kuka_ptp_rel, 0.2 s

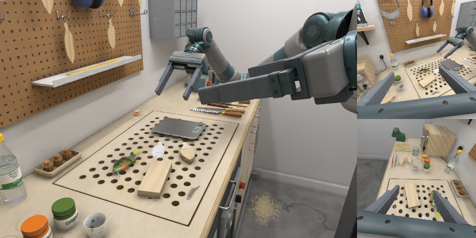R joints 4 50 27 127 -99 84 -12, 526 -406 265, 64 47 -61, 59 -81 0, 98. L joints 53 32 -28 125 -101 68 5, 582 26 414, 35 -87 -34, -92 -39 7, 128. Torso joints 823. Camera 821 372 526, -35 -85 -39, -93 38 -1

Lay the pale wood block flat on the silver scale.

R: PTP_REL {A1 0.92, A2 -1.19, A3 -6.13, A4 -4.86, A5 -0.81, A6 -1.66, A7 -7.40}
